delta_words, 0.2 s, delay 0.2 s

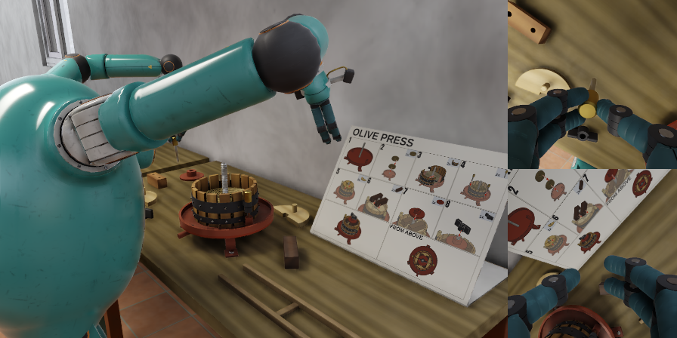R 166 216 949, 34 92 21, -12 26 -96, 22, tips 0 -20 145, 12 19 147, -12 18 146. L -274 324 1427, -3 100 2, 93 3 -36, 6, tips 0 11 145, 12 -11 146, -12 -13 146. Base. Camera 1338, -1 30 95, 100 3 0

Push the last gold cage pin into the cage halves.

R right 0 open 1t500500500i500500500m500500500 L right 44 up 12 near 92 ccw 17 close 6t500483491i500513494m500515494 B500500500
